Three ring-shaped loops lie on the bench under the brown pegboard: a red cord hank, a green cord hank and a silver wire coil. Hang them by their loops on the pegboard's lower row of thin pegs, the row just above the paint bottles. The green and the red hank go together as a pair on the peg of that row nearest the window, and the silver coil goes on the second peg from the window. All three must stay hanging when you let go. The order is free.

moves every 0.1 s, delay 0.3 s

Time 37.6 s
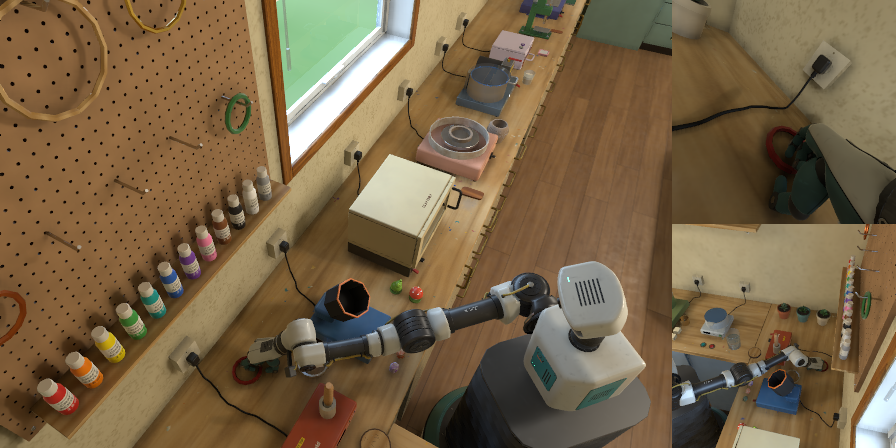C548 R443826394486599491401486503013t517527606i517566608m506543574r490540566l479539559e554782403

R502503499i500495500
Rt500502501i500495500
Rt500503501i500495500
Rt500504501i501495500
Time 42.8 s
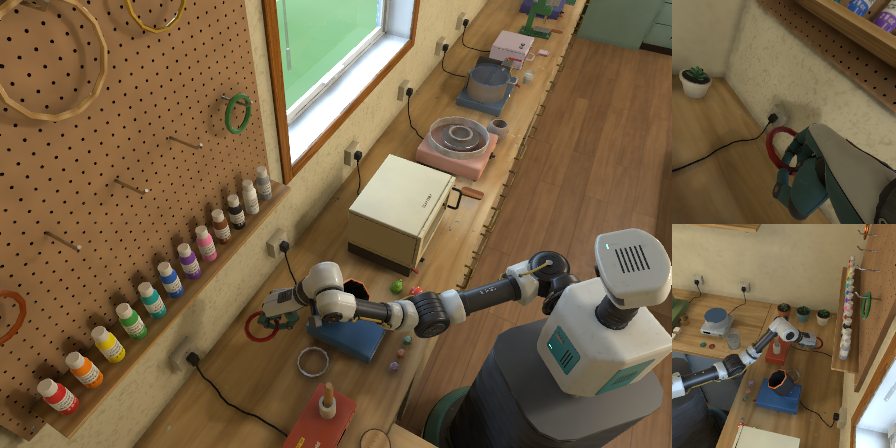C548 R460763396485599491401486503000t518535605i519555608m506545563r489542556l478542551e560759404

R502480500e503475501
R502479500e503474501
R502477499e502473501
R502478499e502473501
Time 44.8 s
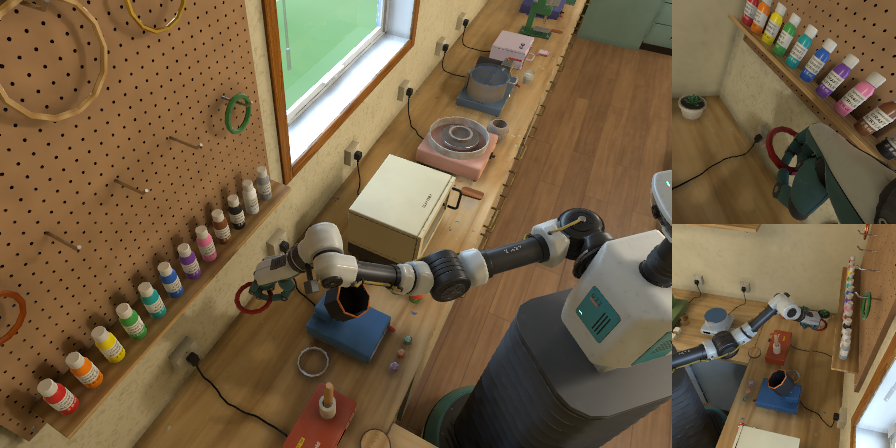C548 R460730396485599491401486503000t518535605i519555608m506545563r489542556l478542551e564719405

R511489495505502503500
R514483494507502506500
R516478498509503508500
R516471502510503510500
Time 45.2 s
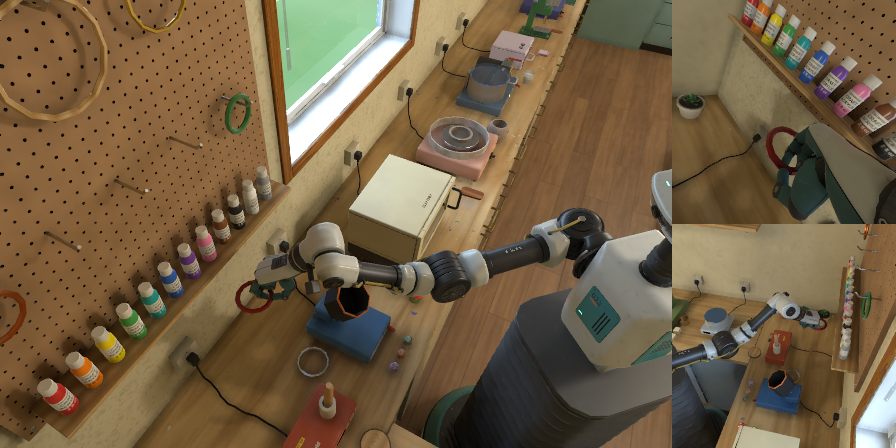C548 R461728395483598495401484503000t518535605i519555608m506545563r489542556l478542551e565721403

R515467507511503512500
R512464512512503514500
R510464516511503514500
R509463519511503514500
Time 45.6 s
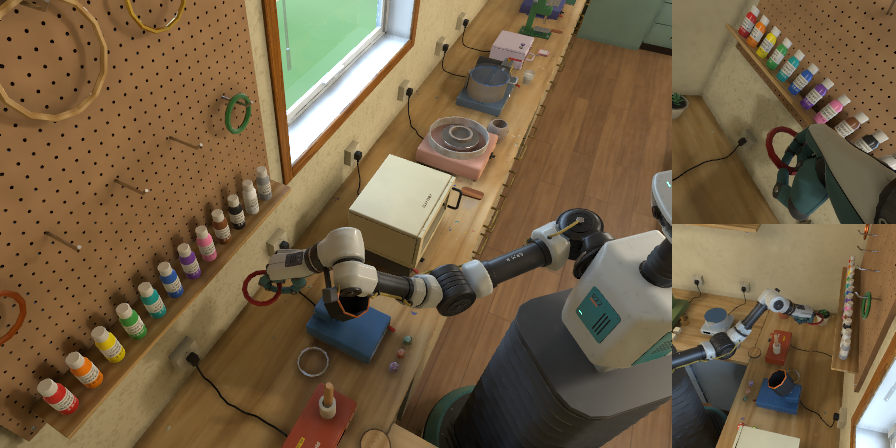C548 R467717397469595510405468504000t518535605i519555608m506545563r489542556l478542551e567727398

R508462522511502515500
R508462524510501515500
R507462527510501515500
R507462530510500516500
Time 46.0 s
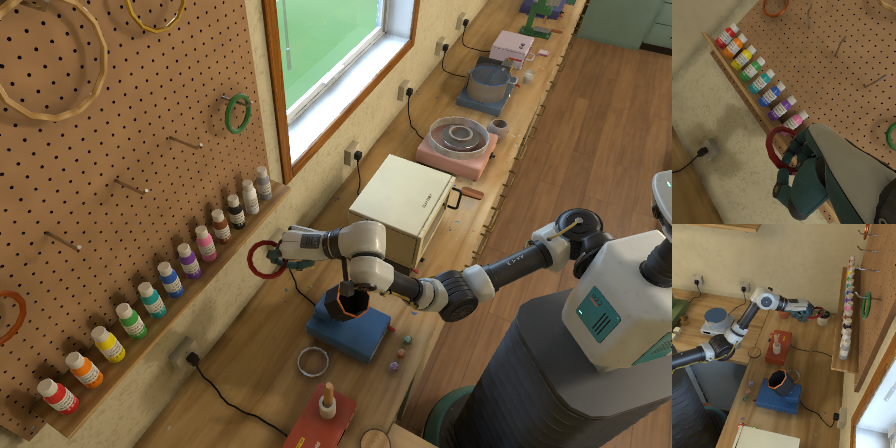C548 R469702406450583526414448501000t518535606i519555608m506545563r489542556l478542551e569731398

R506463531510499516500
R506463532510499515500
R506464533510498515500
R507464535510497515500
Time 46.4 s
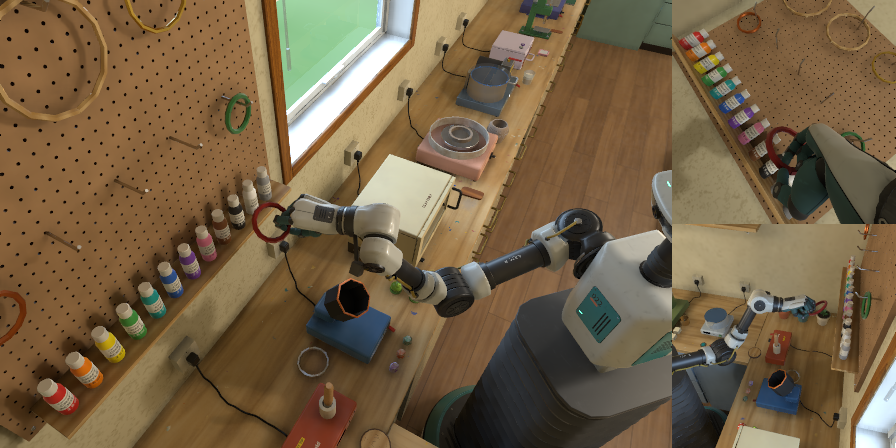C548 R471685419433564537429431492000t518535606i519555608m506545563r489542556l478542551e568734405

R508465536510497515500
R509465536510496515500
R509468535510496515500
R508471532509496513500
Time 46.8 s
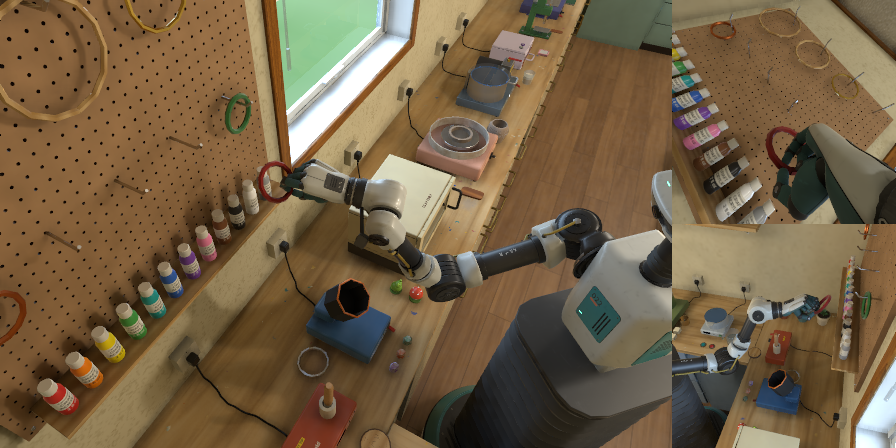C548 R473670435420542543446419478000t518535606i519555608m506545563r489542556l478542551e566735418

R508474528508496511500
R508478523506496509500
R507482518505497508500
R505486514504498506500
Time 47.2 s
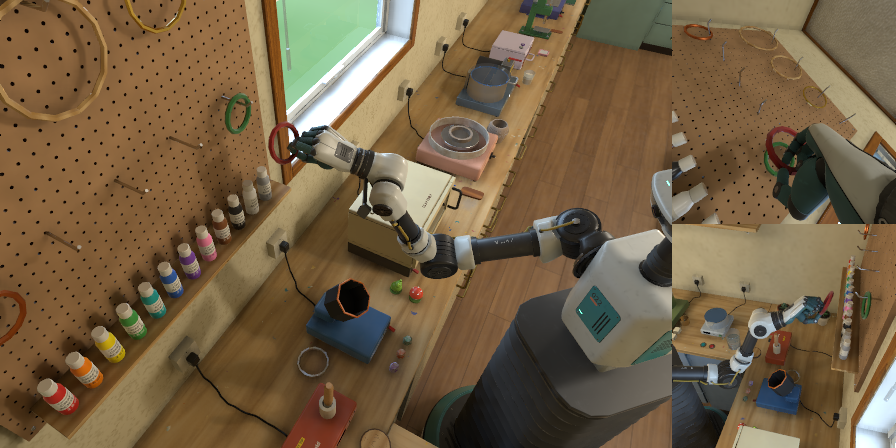C548 R475657449411520542464414464000t518535606i519555608m506545563r489542556l478542551e566735435

R504490510503498504500
R504493505
R503496501
hold
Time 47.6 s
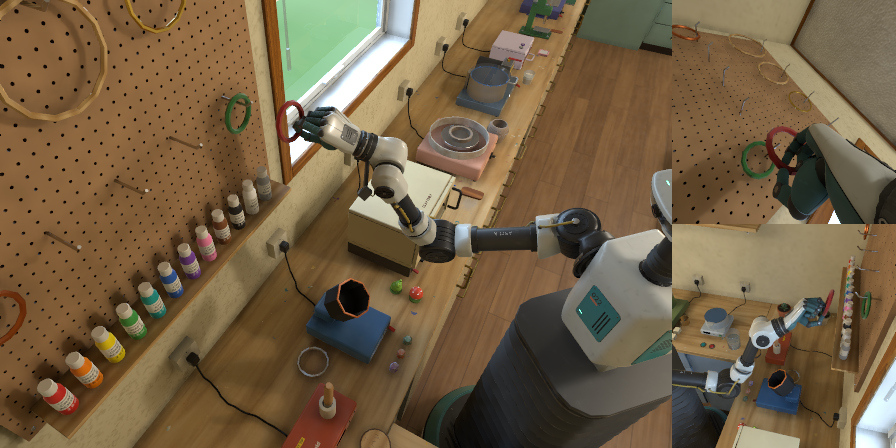C548 R477651456408509539473414457000t518535606i519555608m506545563r489542556l478542551e568734444

hold
hold
R496496498
R490494497
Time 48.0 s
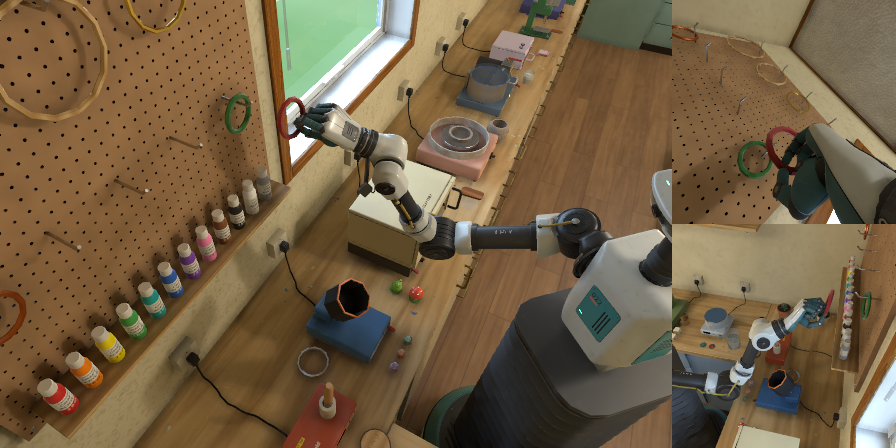C548 R477651457408509539473414457000t518535606i519555608m506545563r489542556l478542551e568734445

R485493495
R481492495
R477492497
R475492500
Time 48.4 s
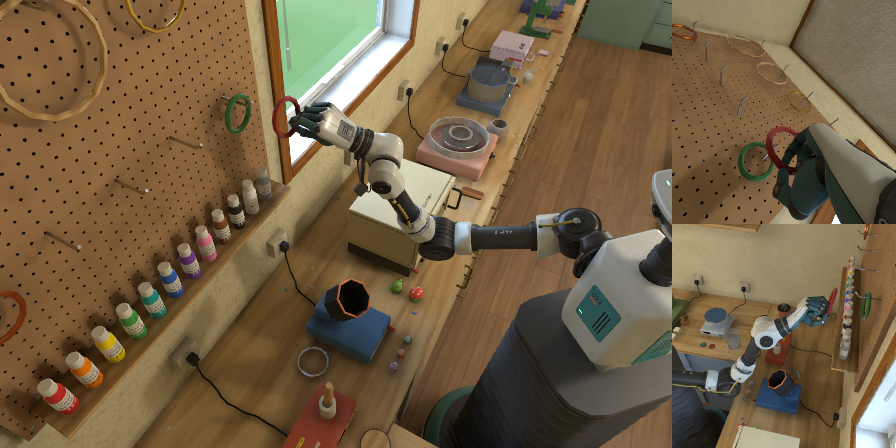C548 R473649456408509539473414457000t518535606i519555608m506545563r489542556l478542551e566731442

R476494506
R479496511
R482500512
R485504509
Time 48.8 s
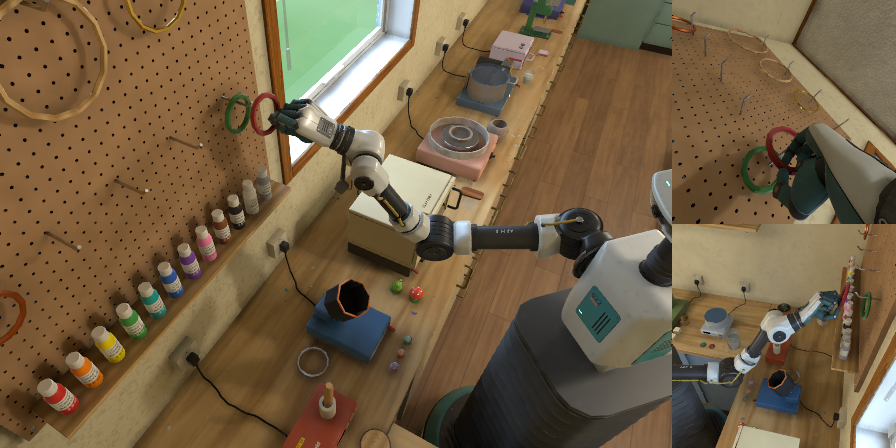C548 R461647456408509539473414457000t518535606i519555608m506545563r489542556l478542551e563722437

R489508506
R494509503
R498508501
R500506499
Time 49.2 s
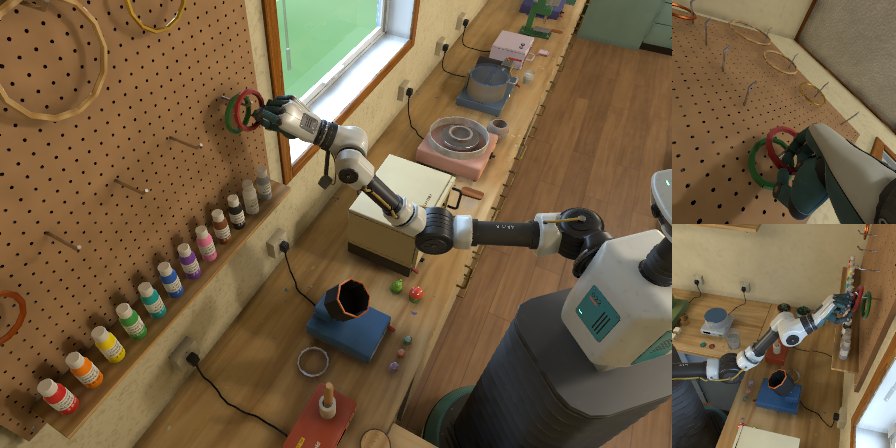C548 R454649461408509539473414457000t518535606i519555608m506545563r489542556l478542551e562717438

R502502499
hold
hold
R502498498
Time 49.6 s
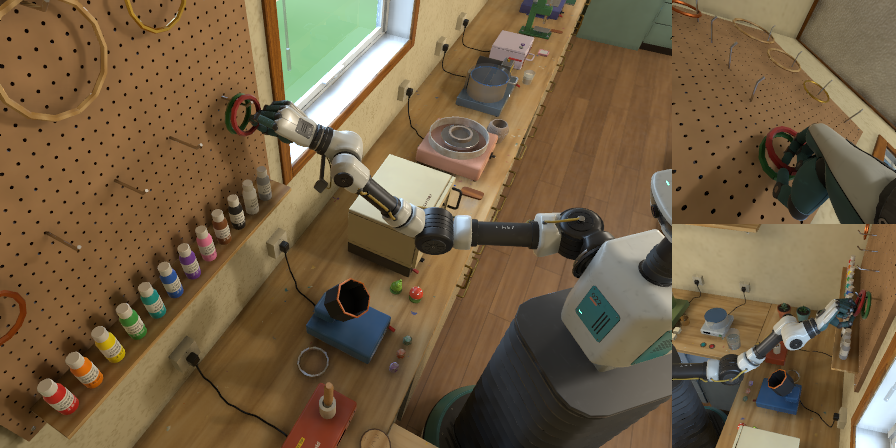C548 R452653462408509539473414457000t518535606i519555608m506545563r489542556l478542551e562719438

Rt501511494i502489493
Rt500504498i501496498
R503498498t500499500i499501500
Rt500497500i497503500
Rt500494500i499504499
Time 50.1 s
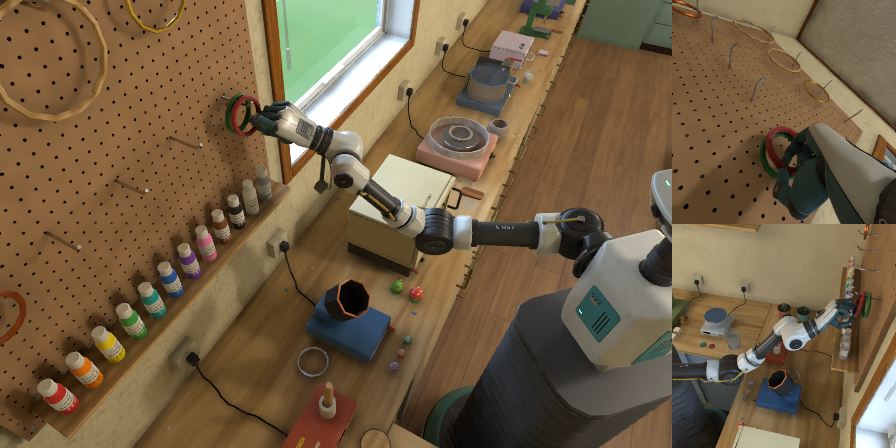C548 R452653462408509539473414457000t518535606i521555608m506545563r489542556l478542551e562719438

R502499499t499490501i498512499m500499505r500500503l501498502
R503500499i499510499m500498507r500499504l501498505
R503500499t500498500i499507500m500499508r501498507l500499504
R503500499i500501500m500500506r500500504l500499503
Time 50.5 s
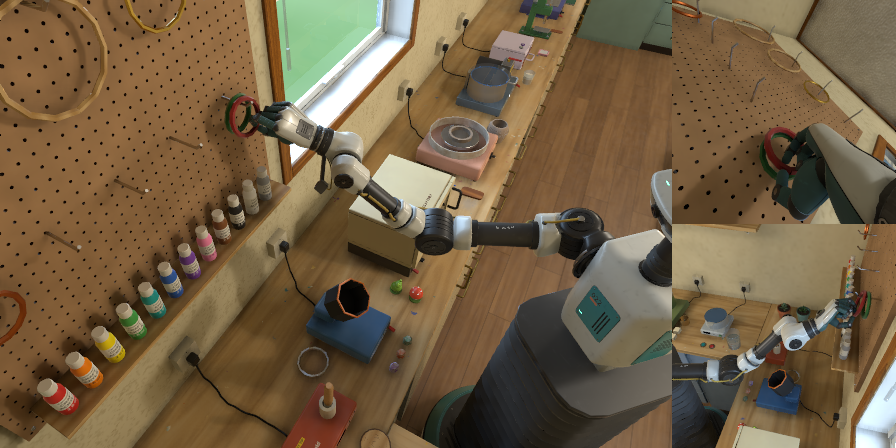C548 R453653462408509539473414457007t518531606i518559608m506545563r489542556l478542551e562719438

Rm500500505r500501503l500500502
Rt500501500r500500502
Rr500500502l501500502
hold
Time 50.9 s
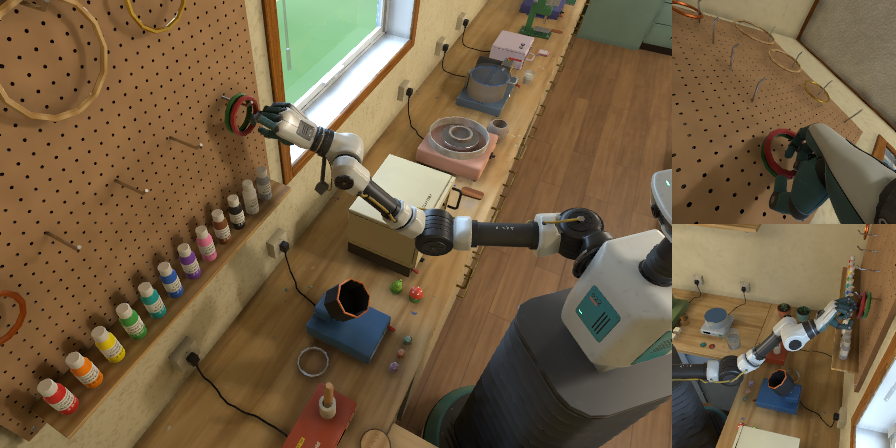C548 R453654462408509539473414457015t517526606i517568608m506544572r490541562l478540556e563720438

Rr500500502l500500502
Rr500499501l500500502
Rr500499501
R503497498
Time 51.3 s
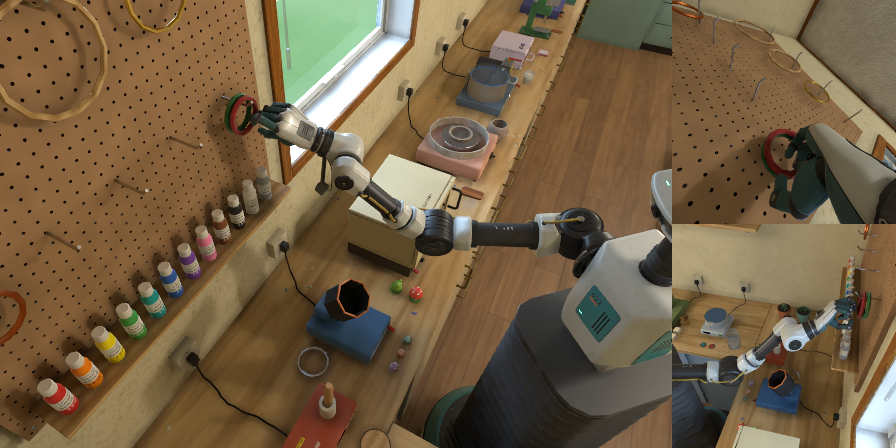C548 R453654462408509539473414457014t517527606i517567608m506544574r490541565l479539558e563720438

hold
R502498498
hold
hold
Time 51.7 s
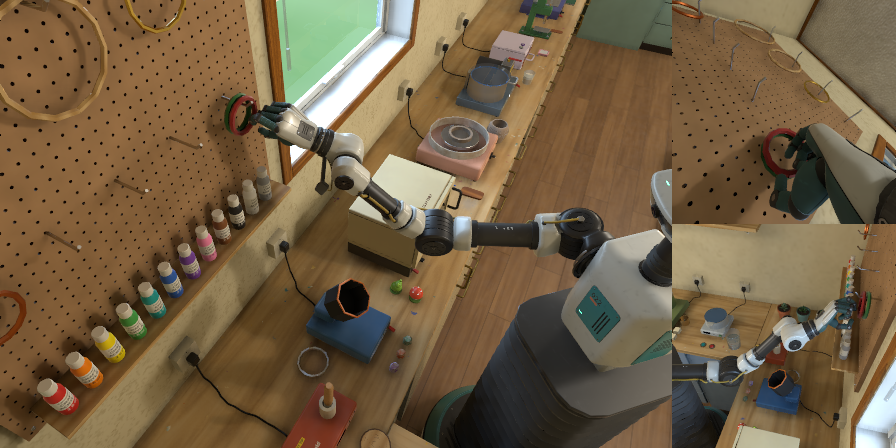C548 R453654462408509539473414457014t517527606i517567608m506544574r490541566l478539559e563720438

hold
hold
R509498495t500497500i500502500
R516500490500500499500
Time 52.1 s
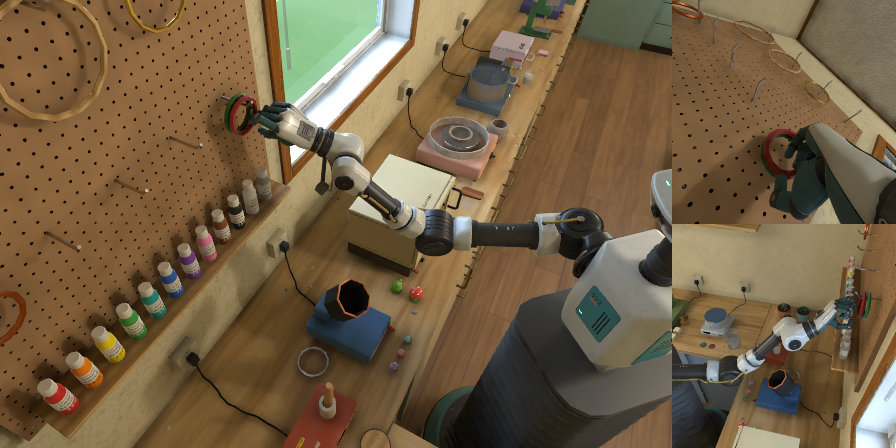C548 R453654461408509539473414457014t517527606i517567608m506544574r490540566l478539559e563720438

R522506484499500497500
R525513479498501495500
R523524474497501493500
R518534471496502491500
